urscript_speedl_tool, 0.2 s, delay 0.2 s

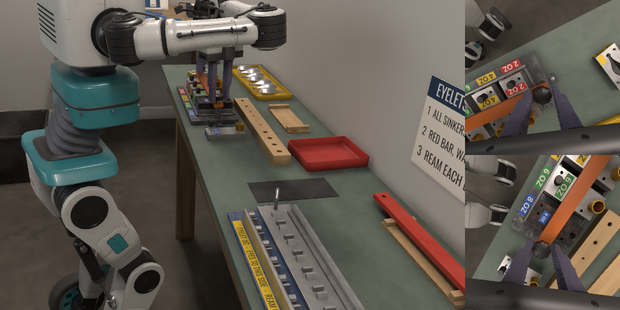R -13 479 1363, 0 100 0, 79 0 61, 38. L -86 479 1658, 0 100 -1, 6 1 100, 38. Base. Camera 566, 3 44 90, 100 -6 0

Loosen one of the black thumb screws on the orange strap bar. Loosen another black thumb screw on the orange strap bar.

speedl(in_tool([0.000, 0.000, 0.000, 0.00, 0.00, -0.09]), a=5) # right
rq_move(254) # right
speedl(in_tool([0.000, 0.000, 0.000, 0.00, 0.00, -0.11]), a=5) # left
rq_move(255) # left
set_base([0.000, 0.000, 0.00])
